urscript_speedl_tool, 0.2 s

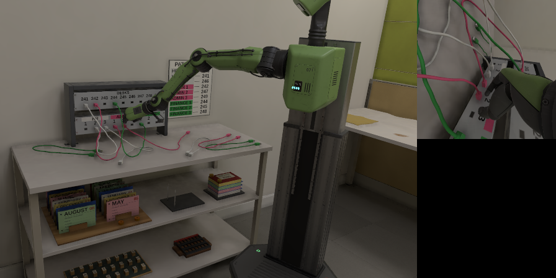R -370 485 1773, -37 55 75, -87 6 -48, 17, tips 15 24 124, 16 69 125, 6 44 74, -10 40 66. Base. Camera 1352, 2 30 95, 100 -7 0

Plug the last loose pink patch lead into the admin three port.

speedl(in_tool([-0.001, -0.010, -0.001, 0.02, -0.06, 0.04]), a=5)
rq_move(211)
set_thumb([0.000, 0.000, 0.000])
set_index([0.000, 0.000, 0.000])
set_middle([0.000, 0.000, 0.000])
set_ring([0.000, 0.000, 0.000])
set_base([0.000, 0.000, 0.00])
